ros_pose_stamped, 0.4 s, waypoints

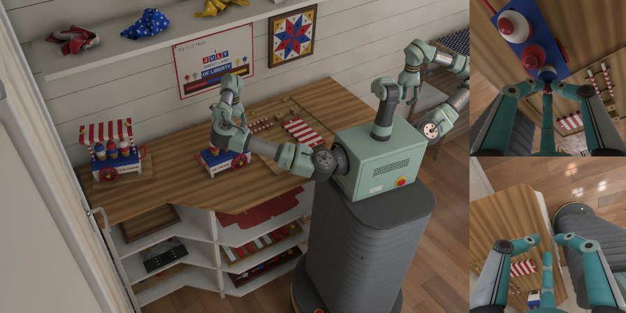R 305 -334 278, 0 0 -100, -79 62 0, 28, tips 0 -22 147, 19 11 147, -19 11 146. L 508 382 193, 0 0 -100, 99 14 0, 13, tips 0 14 146, 13 -7 146, -13 -8 146. Base. Camera -891 834 1395, 70 -22 -68, -34 -94 -4
right_pose: {position: {x: 0.3046, y: -0.3345, z: 0.2782}, orientation: {x: 0.438, y: -0.899, z: 0.000, w: 0.001}}
right_gripper: {position: 0.0283}
right_thumb: {thumb_x: 0.0000, thumb_y: -0.0220, thumb_z: 0.1467}
right_index: {index_x: 0.0195, index_y: 0.0108, index_z: 0.1468}
right_middle: {middle_x: -0.0194, middle_y: 0.0107, middle_z: 0.1462}
left_pose: {position: {x: 0.5076, y: 0.3815, z: 0.1929}, orientation: {x: 0.656, y: 0.755, z: 0.000, w: 0.000}}
left_gripper: {position: 0.0130}
left_thumb: {thumb_x: 0.0000, thumb_y: 0.0142, thumb_z: 0.1459}
left_index: {index_x: 0.0128, index_y: -0.0070, index_z: 0.1460}
left_middle: {middle_x: -0.0126, middle_y: -0.0078, middle_z: 0.1458}
base: {forward: 0.0000, left: 0.0000, turn_left: 0.000}

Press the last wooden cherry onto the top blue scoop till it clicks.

right_pose: {position: {x: 0.3046, y: -0.3344, z: 0.2782}, orientation: {x: 0.438, y: -0.899, z: 0.000, w: 0.001}}
right_gripper: {position: 0.0287}
right_thumb: {thumb_x: 0.0000, thumb_y: -0.0215, thumb_z: 0.1467}
right_index: {index_x: 0.0195, index_y: 0.0109, index_z: 0.1468}
right_middle: {middle_x: -0.0186, middle_y: 0.0111, middle_z: 0.1471}
left_pose: {position: {x: 0.5077, y: 0.3815, z: 0.1861}, orientation: {x: 0.656, y: 0.755, z: 0.000, w: 0.000}}
left_gripper: {position: 0.0185}
left_thumb: {thumb_x: 0.0000, thumb_y: 0.0176, thumb_z: 0.1463}
left_index: {index_x: 0.0156, index_y: -0.0086, index_z: 0.1465}
left_middle: {middle_x: -0.0157, middle_y: -0.0095, middle_z: 0.1461}
